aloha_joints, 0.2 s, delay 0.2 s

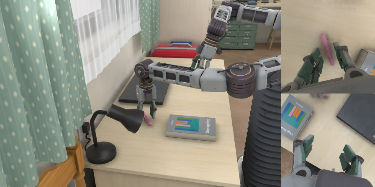R joints 99 22 -93 106 -101 80 -111, 533 61 187, 33 10 -94, 30 -95 0, 88. L joints 75 23 -72 47 71 -89 -40, 753 250 36, 0 1 -100, -88 -47 0, 42. Torso joints 231. Camera 507 1311 682, 22 -87 -44, -97 -23 -4
[1.306, 0.406, -1.255, 0.825, 1.240, -1.559, -0.696, 0.38, 1.728, 0.381, -1.628, 1.849, -1.766, 1.394, -1.946, 0.79, 0.231]

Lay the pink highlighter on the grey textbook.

[1.293, 0.403, -1.255, 0.817, 1.235, -1.545, -0.701, 0.37, 1.728, 0.381, -1.628, 1.849, -1.766, 1.394, -1.946, 0.79, 0.231]
